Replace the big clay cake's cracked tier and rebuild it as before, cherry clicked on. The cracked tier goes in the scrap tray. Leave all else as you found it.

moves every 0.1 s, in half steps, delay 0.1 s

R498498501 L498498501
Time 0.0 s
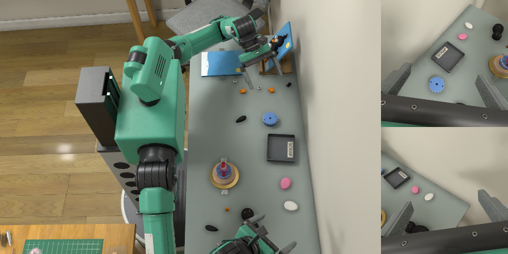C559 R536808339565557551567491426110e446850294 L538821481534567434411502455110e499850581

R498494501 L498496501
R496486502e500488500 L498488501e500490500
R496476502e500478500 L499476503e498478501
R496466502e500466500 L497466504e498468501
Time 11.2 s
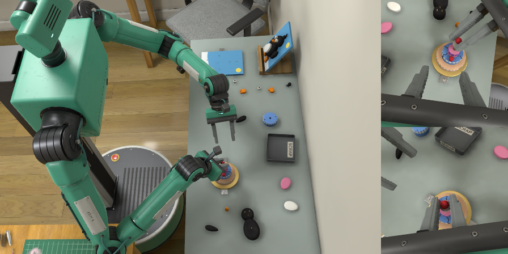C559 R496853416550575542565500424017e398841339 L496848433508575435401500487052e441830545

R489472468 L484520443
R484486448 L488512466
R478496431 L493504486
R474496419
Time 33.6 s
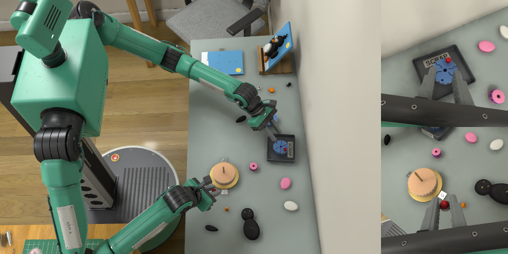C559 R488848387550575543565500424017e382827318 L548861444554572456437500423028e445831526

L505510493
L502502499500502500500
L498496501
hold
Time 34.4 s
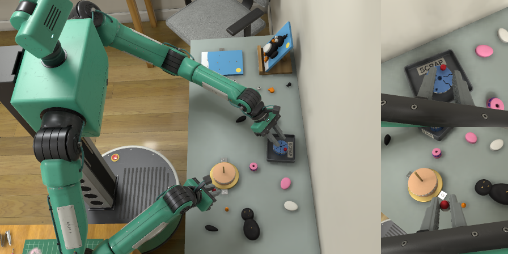C559 R488848387550575543565500424017e382827318 L550863440554572456436500423028e447830522

L519528484
L521530483
L516524488
L510514493
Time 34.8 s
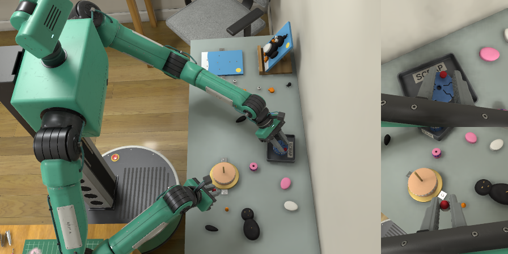C559 R488848387550575543565500424017e382827318 L554870436553572456436500423028e449828516

L503504496
hold
hold
L499498503500498500483
hold
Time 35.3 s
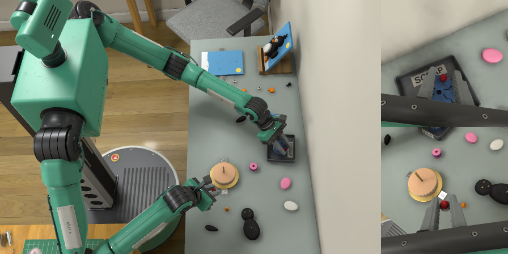C559 R488848387550575543565500424017e382827318 L556871435554572456436500423028e450827514

hold
hold
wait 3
L498484501
L498470501
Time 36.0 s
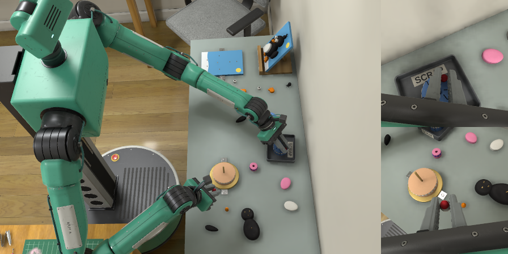C559 R488848387550575543565500424017e382827318 L556872436554572456437500423012e450827514

L497458504
L495454509e501498506
L492464524498498501500e494504516
L485480543498496501500
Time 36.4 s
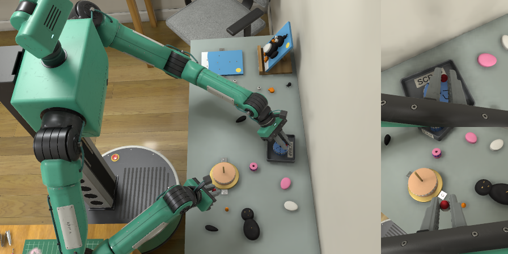C559 R488848387550575543565500424017e382827318 L556864436554572456437501423012e451827516

L478492569500496500500
L472498589500496500500
L469502597500494500500
L468502600500494500500
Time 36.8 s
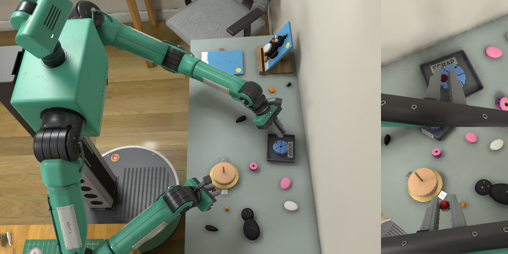C559 R488848387550575543565500424017e382827318 L552861447555572458439500421012e446830528

L470502599499494498500
L471502596
L473504582500496500500
L479506566500496500500
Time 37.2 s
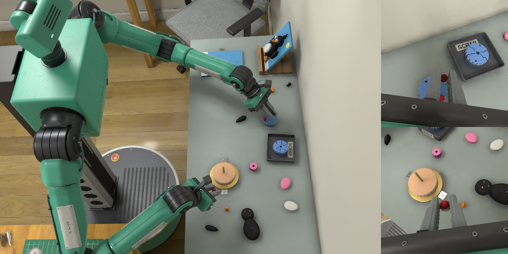C559 R488848387550575543565500424017e382826318 L545862471557572460442500418012e437834545

L486514540
L494520519500498500500
L498514505
hold
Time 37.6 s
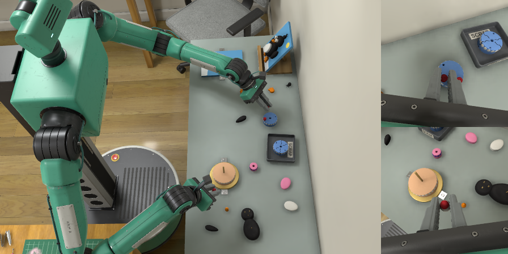C559 R488848387550575542565500424017e382827318 L542865481558572461444500417012e432835552

hold
hold
L505500497
L514500491
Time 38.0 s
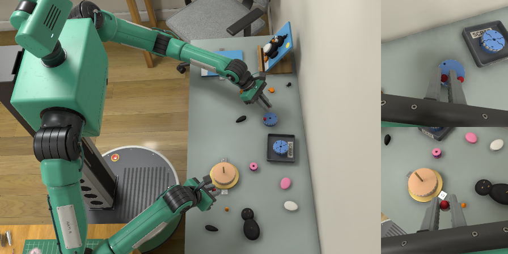C559 R488848387550575543565500424017e382827318 L542866481558572461445500417012e431835552

L524502482
L532502478
L526502481
L516502488
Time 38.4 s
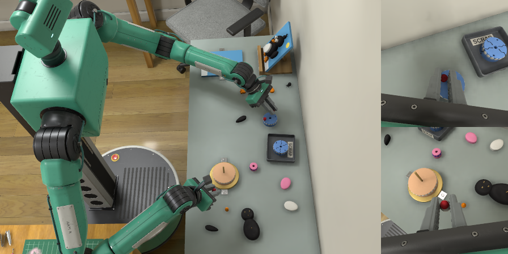C559 R488848387550576542565500424017e382827318 L547867477558572461445500417012e436834547

L506506495
L501510502
L499512503
L498514501
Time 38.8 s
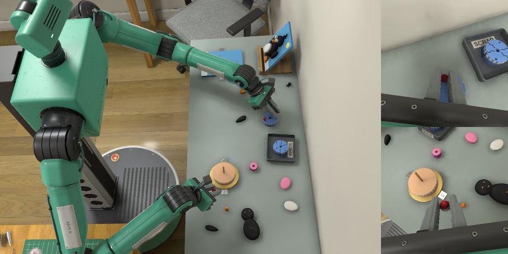C559 R488848387550575543565500424017e382827318 L550869475558572461445500417012e438833544

L498514501
L498514501
hold
hold
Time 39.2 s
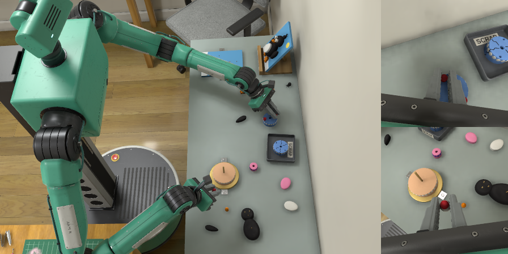C559 R488848387550575543565500424017e382826318 L550873475558572461445500417012e437834543

L496498502
hold
L498498501500500500513
hold
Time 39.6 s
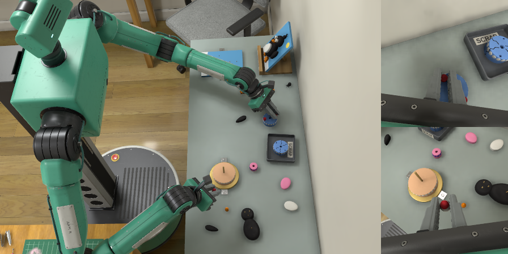C559 R488848387550575543565500424017e382826318 L550873475558572461445500417012e437834543

hold
hold
L497496504
L495486504
L492474506
